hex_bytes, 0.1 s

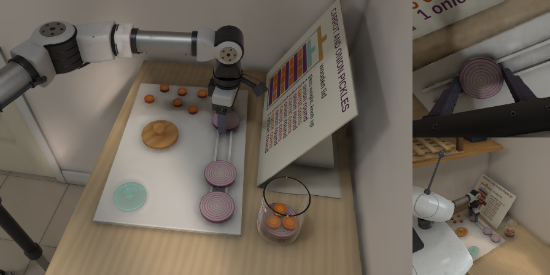R 48 682 677, 1 100 0, -28 1 -96, 74. Base. Camera 717, 0 75 66, 100 1 0

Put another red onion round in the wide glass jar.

8008007F080080080064C800800800
